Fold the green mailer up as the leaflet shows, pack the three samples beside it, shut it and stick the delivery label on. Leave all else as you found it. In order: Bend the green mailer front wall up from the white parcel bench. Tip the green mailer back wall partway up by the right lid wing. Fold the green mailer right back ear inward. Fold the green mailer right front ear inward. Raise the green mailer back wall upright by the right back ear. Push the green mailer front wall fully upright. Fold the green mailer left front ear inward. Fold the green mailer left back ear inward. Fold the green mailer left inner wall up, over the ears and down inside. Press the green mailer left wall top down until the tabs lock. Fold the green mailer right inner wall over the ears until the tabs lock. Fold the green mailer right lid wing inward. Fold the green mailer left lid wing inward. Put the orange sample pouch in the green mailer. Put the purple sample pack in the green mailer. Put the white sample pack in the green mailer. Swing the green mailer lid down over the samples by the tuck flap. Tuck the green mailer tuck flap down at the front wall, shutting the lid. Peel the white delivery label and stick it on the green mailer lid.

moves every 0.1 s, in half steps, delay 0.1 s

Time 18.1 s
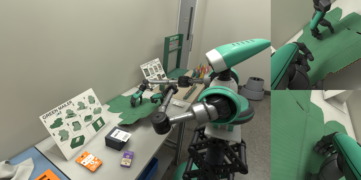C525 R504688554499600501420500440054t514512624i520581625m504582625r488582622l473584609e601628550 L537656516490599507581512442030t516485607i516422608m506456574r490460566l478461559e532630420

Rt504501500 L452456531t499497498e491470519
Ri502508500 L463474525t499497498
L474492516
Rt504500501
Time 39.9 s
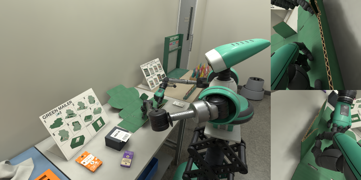C525 R552680551494600493442491419000t533578595i528612621m506540564r490537559l478537554e649639572 L516691519466594511470500405029t515483607i516422607m506456574r490460566l478461559e529622411

R492414547497536497500i501499500e518460523
R499416559486554487500i500499501
R504438570469568474500
R501458578457576466500
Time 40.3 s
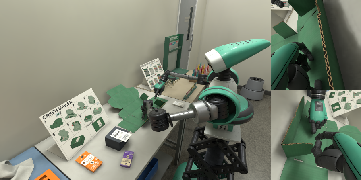C525 R553663564501598480413491452000t533578595i529610621m506540564r490537559l478537554e653632576 L516691519466594511470501405029t515484607i516422607m506456574r490460566l478461559e529622411

R496472576450576465500
R476484560444574472500
R460492543439572479500 Li500498502
R444500526433570485500
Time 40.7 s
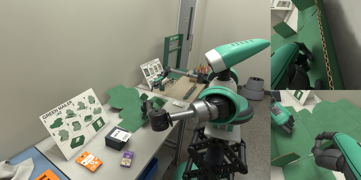C525 R548658573498581441400501505000t533578595i529610621m506540564r490537559l478537554e652631576 L516691519466594511470500405029t515484607i516422607m506456574r490460566l478461559e529622411

R436506514432570488500e493520490
R433508507430570489500e500520489
R435508506432570490500
R443510505442560492500
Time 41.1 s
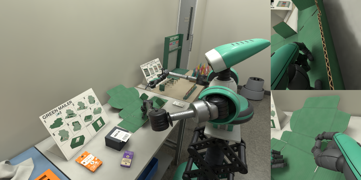C525 R534658574467546418414522547000t533578595i529610621m506540564r490537559l478537554e651636574 L516691519466594511470501405029t515484607i516422607m506456574r490460566l478461559e529622411

R455508502455546496500
R472506501472528497500
R487506501 Li500497502
hold
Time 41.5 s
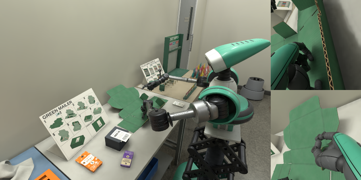C525 R530658574453533418423532556000t533578595i529610621m506540564r490537559l478537554e651638573 L516691519466594511470501405029t515484607i516422607m506456574r490460566l478461559e529622411

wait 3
R494504502
hold
hold
R496504502 Lt502503503
hold
hold
Rt500498502i499500500
Rt499485515i496499501m500501501
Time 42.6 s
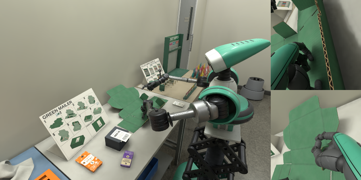C525 R530658573454533418423532556000t533578595i528610621m506540564r490537559l478537554e651638573 L516691519466594511470500405029t515484607i516422607m506456574r490460566l478461559e529622411

Rt493453531i491497502m500502505r500501501l500500501
Rt488426528i489496502m501502507r500501503l501500502
Rt486427513m501501506r500502506l501501504
Rt488451499i495498501m500502505r500502506l501502504
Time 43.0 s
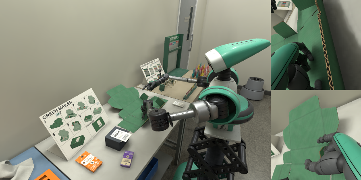C525 R530658573454533418423532556048t522511627i517607623m506542571r490538562l479537556e651638573 L516691519466594511470500405029t515484607i516422607m506456574r490460566l478461559e529622411

Rm500502504 Li500496503
R494504502
Rt499497499l500500501
R493504503497500499500t499509501i499496501
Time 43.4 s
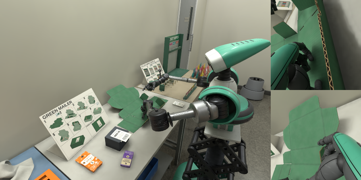C525 R529658573454533418423532556070t516488623i515604624m506544574r490540566l479539559e651638573 L516691519467594511470501405029t515484607i516422608m506456574r490460566l478461559e529622411

R487506506494502501500t500515501i500490501
R481508506491504499500t500515501i500488501
R476512506486504497500t500511500i500491500 Li500496502
R470514506481506497500t500505500i500491500 Lt501503503
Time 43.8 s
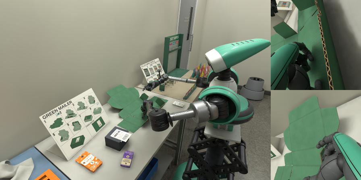C525 R526659574452527416425537555046t515506625i515591626m506544574r490540566l479539560e648639572 L516691519467594511470501405029t514484607i516422608m506456574r490460566l478461559e529622411

R466516508480508498500t500506500i500492500
R463516509478508499500t500511499i500492500m500500499r500500499l500500499
R460516508475508498500t500501500i500501500m499500500r499500500l501500500
R462516508477508497500t499500500i500500499m499500500
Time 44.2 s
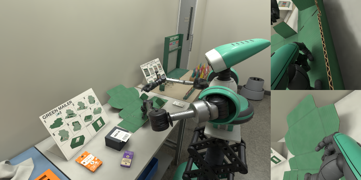C525 R520661575448515416428545552035t515513624i515583626m506544574r490540566l479539559e641642569 L516691519467594511470501405029t514484607i516422608m506456574r490460566l478461559e529622411

R468514507480508498500t500497500i500500499m500500501
R475512507485506500500i500498500m501500500
R478510505488504498500
R486518502489504496500
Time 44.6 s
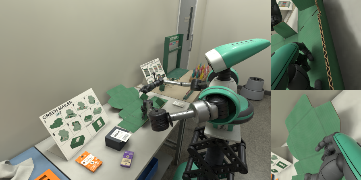C525 R515662575445505417430552549038t515510624i515583626m507544574r490540566l479539560e635643567 L516691519467594511470501405029t514484607i516422608m506456574r490460566l478461559e529622411

R493534494489502490500
R508540483 Li500495502
R524528475502500499500
R539512468509500511500e569518508
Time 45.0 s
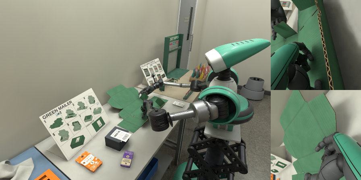C525 R518668571444504417432555549038t515510624i515583626m507544574r490540566l479539560e638646566 L516691519467594511470501405029t514484607i516422607m506456574r490460566l478461559e529622411

R544500466515500520500
R546500465515500520500
R547502462508498514500
R548508464502498504500
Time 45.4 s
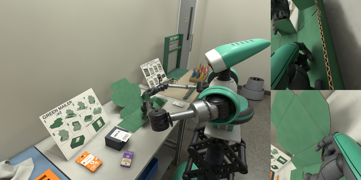C525 R528666563443505418426541553038t515510624i516583626m507544574r490540566l479539560e653649567 L516691519467594511470501405029t514484607i516422607m506456574r490460566l478461559e529622411

R544514466494498492500i498500499 Lt501504503
R538520471490500487500
R526526480491498489500
R515524489i497503499
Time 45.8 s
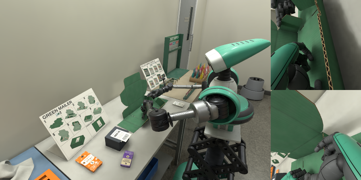C525 R536667558443505418428547552036t515510624i516579625m507544574r490540566l479539560e663647568 L516691519466594511470501405030t514484607i516422607m506456574r490460566l478461559e529622411

R504520498
R497516503497500497500i497507500
Ri497509500
Ri497510500 Li500496502
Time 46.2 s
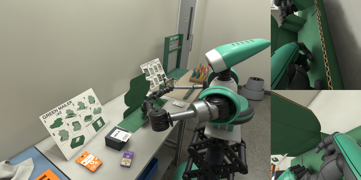C525 R537668557443504418429547552035t515510624i516578625m507544574r490540566l479539560e664647568 L516691519466594511470501405030t514484607i516422607m506456574r490460566l478461559e529622411

R493516505i497510499 L497518497
R493520505i497511499 L498490496
Ri497512499 L499452492498502494500
R497520503i496515499 L502412484499502487500t501499500i500504499
